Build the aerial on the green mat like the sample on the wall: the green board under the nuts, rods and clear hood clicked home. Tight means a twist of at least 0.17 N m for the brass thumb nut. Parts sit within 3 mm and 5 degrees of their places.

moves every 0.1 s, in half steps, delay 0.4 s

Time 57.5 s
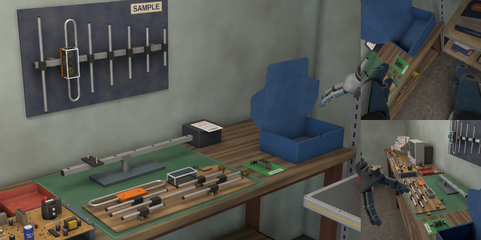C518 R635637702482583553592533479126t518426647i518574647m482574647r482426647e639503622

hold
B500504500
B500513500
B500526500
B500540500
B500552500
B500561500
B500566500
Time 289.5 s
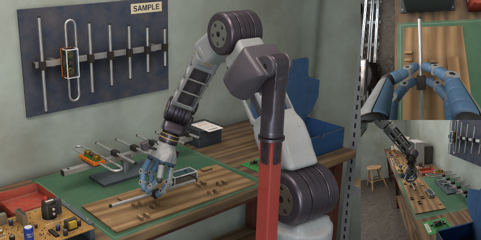C518 R477682644466591474439500579008t518487646i518511646m482517647r482483647e534558605

Rm500496499r500504499
R492492505500506500500
R475478510500518500500
R451468516500532500500m500496499r500505499
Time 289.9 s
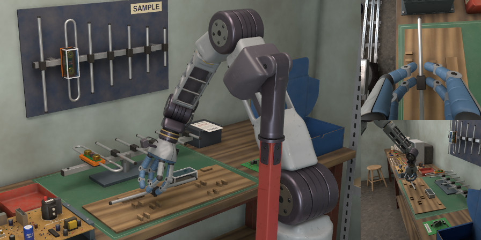C518 R477681644466591474439500579014t518485647i518515647m482517647r482483647e535558605

R432466521500544500500m500495499
R419472527500552500500m500495498
R416474530500556500500r500505498
R414478529500558500500m500494498
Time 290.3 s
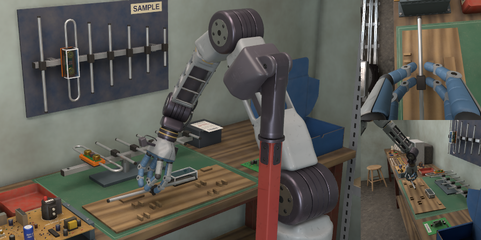C518 R475679645465591476443500582014t518485647i518515647m482517647r482483647e535557604

R415478527501558503500r500506498
R415480527501556503500m500494498r500506498
R414482529502556501500
R414484529500558500500
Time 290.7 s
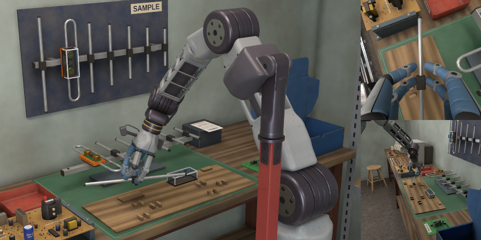C518 R460673651459591489474500597014t518485647i518515647m482516647r482484647e531557601

R412484528501558503500m500493498
R414486529501558503500
R414488529502558501500r500507498
R416490528500556500500r500507497
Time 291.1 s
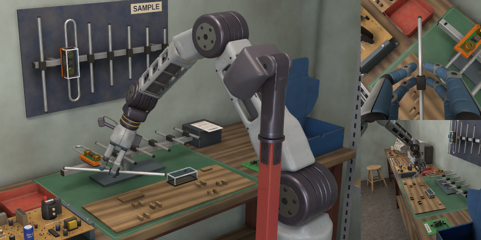C518 R443669657458590505513500599014t518485647i518515647m482516647r482484647e524559598

R419492527501554503500m500493497
R431496523501546503500
R447502516502536501500m500492497r500507497
R468504511500522500500
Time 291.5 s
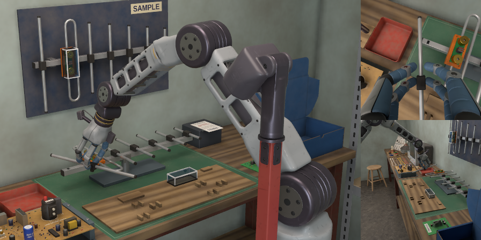C518 R423666664464590524554500584014t518485647i518515647m482516647r482484647e510568597

R485504505500510500500r500508498
hold
hold
Rr500509497
